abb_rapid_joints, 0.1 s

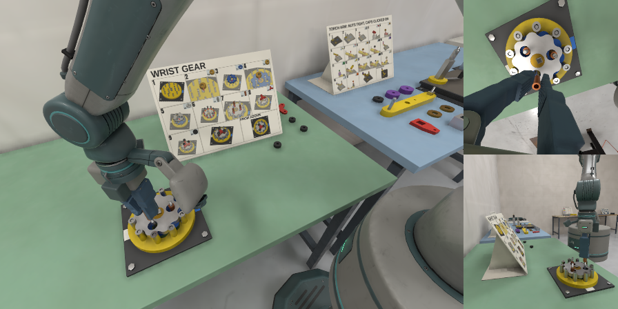R joints -38 40 95 0 46 -88, 487 356 103, -2 -1 -100, -82 -58 3, 13. Torso joints 230. Camera 175 368 499, 57 -45 -69, -65 -76 -4
MoveAbsJ [-37.8,40.4,94.8,0.4,46.2,-87.7], vmax, fine, tool0;
g_MoveTo 12.7;
Set_torso [230.4];

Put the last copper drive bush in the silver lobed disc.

MoveAbsJ [-38.0,42.7,94.9,0.2,44.5,-87.4], vmax, fine, tool0;
g_MoveTo 8.2;
